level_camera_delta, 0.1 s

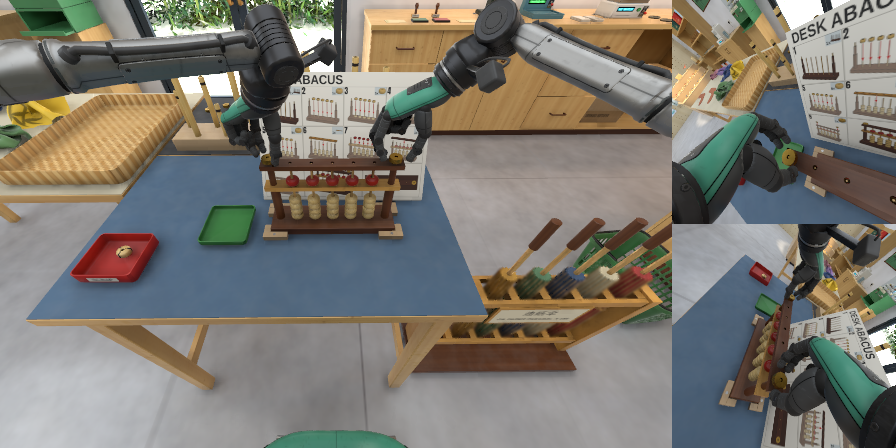R 118 279 438, 0 100 0, -98 0 21, 35, tips 15 22 124, 24 72 125, 7 72 125, -10 40 66, -21 39 59. L -135 280 440, 1 100 1, 72 0 -69, 36, tips 15 -22 124, 24 -72 125, 6 -72 125, -10 -40 66, -21 -39 60. Base. Camera 474, 0 74 68, 100 0 0

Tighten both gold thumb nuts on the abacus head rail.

R500500501500450501501t499500500i500500500m500501500r500500500l500500500 L501500499499450501501t500500500i500500500m500500500r500500500l499500500 B500500500
